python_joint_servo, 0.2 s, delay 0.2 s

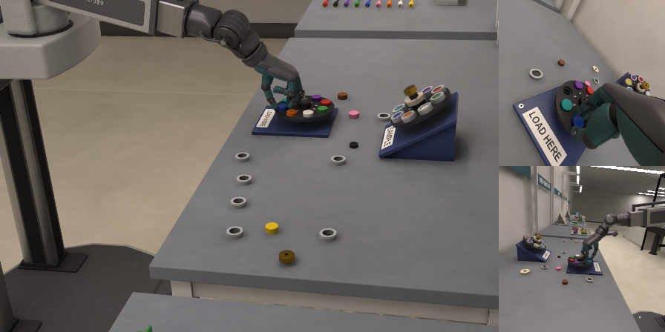R joints 9 78 47 23 -47 -39, 658 -29 60, 0 0 -100, 94 33 0, 20, tips 14 29 123, 24 64 123, 6 65 123, -8 30 72, -18 31 64. Torso joints 708. Base. Camera 1008 -1847 831, -21 87 -45, 98 20 -7
arm.servo_j([0.157, 1.364, 0.047, 0.401, -0.821, -0.686])
arm.gripper.move(0.020)
arm.move_thumb(0.014, 0.029, 0.123)
arm.move_index(0.024, 0.064, 0.123)
arm.move_middle(0.006, 0.065, 0.123)
arm.move_ring(-0.008, 0.030, 0.072)
arm.move_little(-0.018, 0.031, 0.064)
torso.move(0.708)
base.move(0.000, 0.000, 0.000)

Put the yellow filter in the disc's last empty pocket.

arm.servo_j([0.160, 1.372, 0.047, 0.409, -0.835, -0.705])
arm.gripper.move(0.033)
arm.move_thumb(0.015, 0.023, 0.122)
arm.move_index(0.024, 0.073, 0.123)
arm.move_middle(0.006, 0.071, 0.122)
arm.move_ring(-0.008, 0.031, 0.074)
arm.move_little(-0.017, 0.031, 0.065)
